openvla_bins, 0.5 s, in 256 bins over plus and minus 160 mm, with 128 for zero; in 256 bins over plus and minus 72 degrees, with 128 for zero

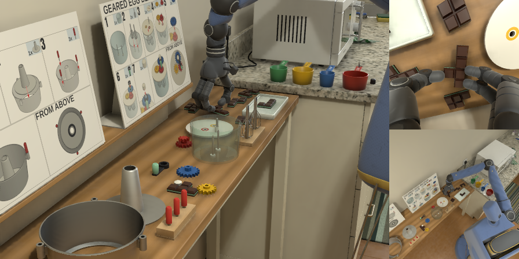R 66 -71 1875, 0 93 37, -68 27 -68, 39, tips 0 -31 159, 15 30 160, -15 30 160. Base. Camera 638, 0 -93 -36

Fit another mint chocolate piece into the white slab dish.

187 110 136 128 187 151 39 128 128 128 128 128 128 128 128 128 128 128 128
